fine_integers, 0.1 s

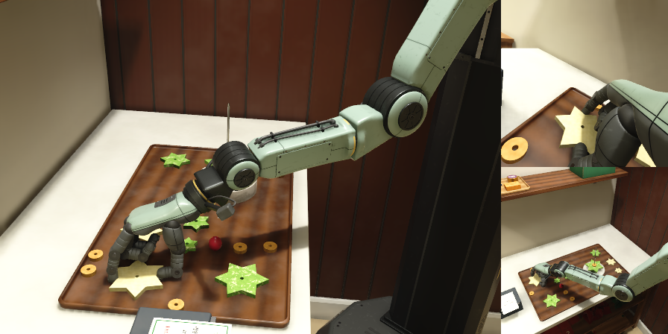R 739 -242 12, 33 5 -94, 72 -67 21, 38, tips 22 22 128, 27 105 151, 8 52 90, -13 48 79. Base. Camera 1125 385 624, -64 -61 -47, -70 71 4
73858,-24196,1157,27406,12406,4904,3764,2224,2178,12834,2741,10459,15101,817,5244,8973,-1334,4841,7929,0,0,0

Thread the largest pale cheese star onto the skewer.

73763,-24106,905,27415,12417,4873,2264,2209,2146,12815,2826,9305,15059,815,5244,8983,-1336,4840,7938,1,0,3
